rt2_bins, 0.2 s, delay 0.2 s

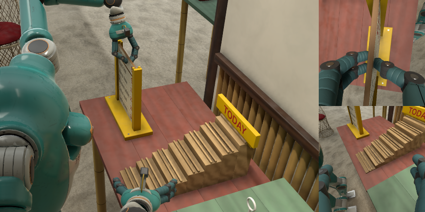R 334 -212 278, 18 87 -46, 98 -21 0, 126, tips 0 -75 146, 12 74 147, -12 74 147. L 330 420 287, 22 -29 -93, -94 -30 -13, 2, tips 0 9 142, 12 -10 144, -12 -10 144. Base. Camera 250 -885 1022, 13 80 -59, 99 -13 5

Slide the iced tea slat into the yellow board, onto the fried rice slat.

0 128 128 128 128 128 128 0 128 128 128 128 128 128 128 128 128 128 128 128 128 128 128 255 128 138 137 128 119 134 128 118 135 128 128 128
